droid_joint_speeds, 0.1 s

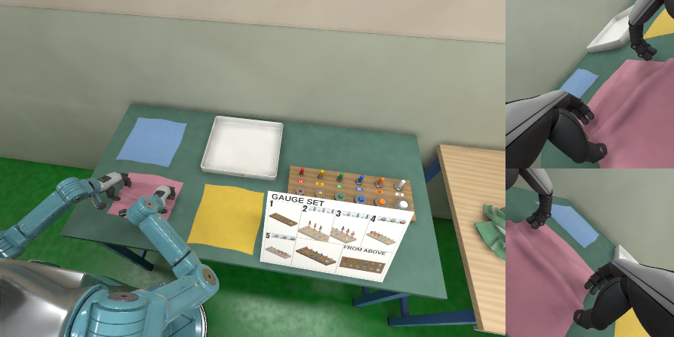R joints 24 17 -46 113 -2 -88 49, 445 -92 879, 2 0 -100, 100 -2 2, 41, tips 15 18 124, 22 75 125, 4 74 126. L joints 25 20 -39 109 10 -78 32, 471 103 879, 2 0 -100, -97 22 -2, 48, tips 15 -15 124, 22 -78 125, 4 -78 125. Torso joints 363. Base. Camera 81 -500 1834, 51 9 -86, 15 -99 -2

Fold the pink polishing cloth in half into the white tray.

[-0.03, 0.02, 0.00, 0.03, -0.01, 0.00, 0.01, 0.58, 0.000, 0.000, 0.000, 0.000, 0.000, 0.000, 0.000, 0.000, 0.000, -0.01, 0.00, -0.03, -0.01, 0.02, 0.03, -0.04, 0.49, 0.000, 0.000, 0.000, 0.000, 0.000, 0.000, 0.000, 0.000, 0.000, 0.000, 0.000, 0.000, 0.00]
